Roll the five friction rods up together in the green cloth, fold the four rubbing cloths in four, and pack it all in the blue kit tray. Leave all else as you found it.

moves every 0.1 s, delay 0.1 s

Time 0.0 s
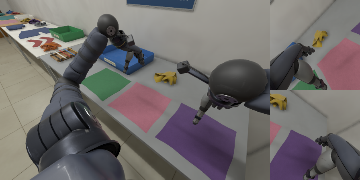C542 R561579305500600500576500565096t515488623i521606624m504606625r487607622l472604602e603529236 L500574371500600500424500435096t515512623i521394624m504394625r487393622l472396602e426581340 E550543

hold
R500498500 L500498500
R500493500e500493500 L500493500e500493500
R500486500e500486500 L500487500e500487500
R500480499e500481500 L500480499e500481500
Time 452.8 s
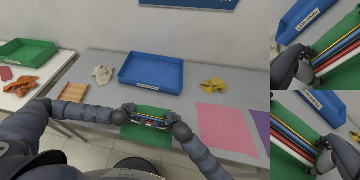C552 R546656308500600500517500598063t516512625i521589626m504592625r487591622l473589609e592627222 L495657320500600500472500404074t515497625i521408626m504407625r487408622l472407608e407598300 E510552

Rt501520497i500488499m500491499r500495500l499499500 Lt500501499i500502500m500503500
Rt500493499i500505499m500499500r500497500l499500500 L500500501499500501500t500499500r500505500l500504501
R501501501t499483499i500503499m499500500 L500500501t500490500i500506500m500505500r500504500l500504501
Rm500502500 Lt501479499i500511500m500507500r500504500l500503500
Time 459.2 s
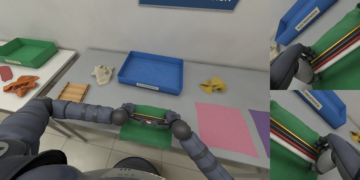C551 R547657310500600500518500598045t515519624i521579625m504579625r487575622l472577609e591627224 L495657321500600501473501404046t515481624i521420625m504420625r487425622l472423610e408598301 E510552

Ri500482497 Lt502473493r500502500
Rt503529492m501491499r500498500l500498500 Lt503470492i500519497m500509499
Rt503530492i500481497m501490499 L499505500t503470491m501510499
R501505501t503532490i499480496m500489498 L499505500498501501500t503466489i500522496m501511498l501501500
Rt503531491i499480497r500499500l500499500 Lr500501500
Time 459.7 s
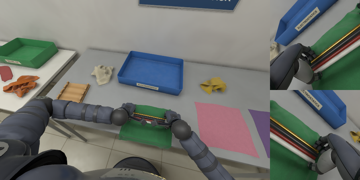C551 R547657310500600500518500598045t515519624i521579625m504579625r487572622l472574609e591627224 L495657321500600501472501404045t515480624i521420625m504420625r487427622l472424610e408598301 E510552

Rt503530491i499481497m500490498 Lt503467489
Rt503529492i500482497 Lt503469490i499521496l500501500
Rt502528492r500499500l500499500 Lt502470491i499520497r500501500
Rt502527493i500483497m500491498 Lt502471492
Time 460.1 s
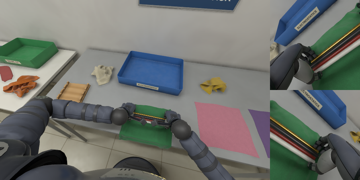C551 R547657310500600500518500598045t515519624i521579625m504579625r487572622l472574609e591627224 L495657321500600500472500404045t515480624i521420625m504420625r487428622l473426610e408598301 E510552

Rt502526494m500491499 Lt502472492i500519497m500510499
Rt502525494i499484498 Lt502474493i500518497
R500501501500500500500 L500501501500500500500
Rt502525494
Ll500501500
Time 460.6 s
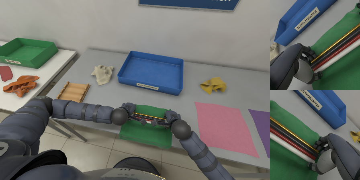C552 R547657310500600500518500598045t515519624i521579626m504579626r487571622l472573609e591627224 L495657321500600501472501404045t515480624i521420625m504421625r487428622l473426610e407598301 E510552

hold
hold
R500500500 L500500500500500500500
hold
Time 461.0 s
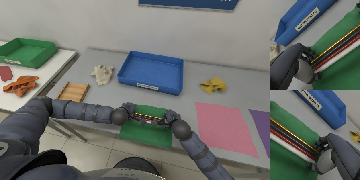C552 R547657310500600500518500598045t515518624i521579626m504579626r487571622l472573609e591627224 L495657321500600501472500404045t515480624i521420625m504421625r487428622l473427610e407598301 E510552

hold
hold
Rt502516497i500490498m501495499 Lt501482496i500512499m500506499r500501500
Rt501503500m500498500r500496500l500496500 Lt501496500m500503500r500504500l500503500
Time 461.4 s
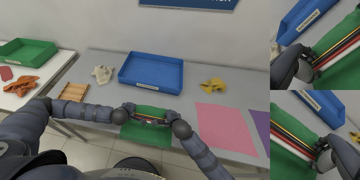C551 R547656311500600501518499598025t515531622i520571625m504572624r487571622l472573609e591627225 L495656322500600501472501404024t515467622i521429624m504427624r487428622l473427610e408597302 E510552

Rt500499501i500497500m500499500 Lt500501501i500503500m500501500
Ri500498500 Lt500502501i500502500r500502500
R501507500t500501500i500499500r500501500l500501500 L499507500t500500499i500501500m500499500r500499500l500499500
R501509499498500499500i500500499r500503500l500502500 L499510499498500501500t500498499i500499500r500498500l500498500
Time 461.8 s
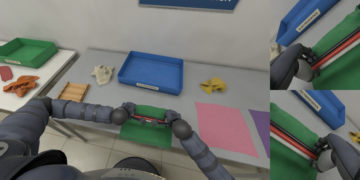C551 R547656311500600501518499598027t515529623i520570625m504571624r487567622l472569609e591627224 L495656322500600501472501404026t515470623i521429625m504428624r487432622l472429610e407597301 E510552

R501509498t500502499i500501500m500502500r500504500l500504500 L498510499t500498499i500498500m500498500r500496500l500497500
Ri500499500m501500500r500502500l500502500 Lr500498500
R501502500499499500500t500500499i500502500m500503500r500502500l500503500 L499502500499499500500t500501500i500498500m500497500r500497500l500497500
Lt500501500
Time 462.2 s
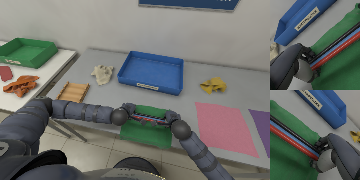C552 R547657310500600500518500598027t515529622i521571624m504572624r487571622l472573609e591627224 L495658321500600500472500404027t515470622i521428624m504427624r487429622l472426610e407598301 E510552

Rt500487501i500511501m500511501r500511500l501508500 Lt500514502i500489501m500489501r500489500l500490500
R501501500t500484502i500514501m500511501r500511500l501508500 L499501501t500515502i500486501
Ri500515501m500511501l500507500 Lt500513501i500486501m500491501
Ri501510501m500507501l500504500 Lt500507500i500490500m500495501r500498500
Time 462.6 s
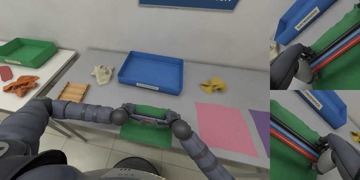C552 R547657310501600499517500599050t515516624i521582625m504582625r487581622l473581609e591627224 L495657321500600500473500404050t515483624i521417625m504418625r487418622l472417610e407598301 E510552

Ri501506500
Rt500497501i501505500m500504501r500502500l500503500 L500502501t500504501m500496501r500499500l500498500
Ri500502500 Lt500503500i500504500m500497501
R500501500t500498500i500497500r500501500 L500501501i500507500
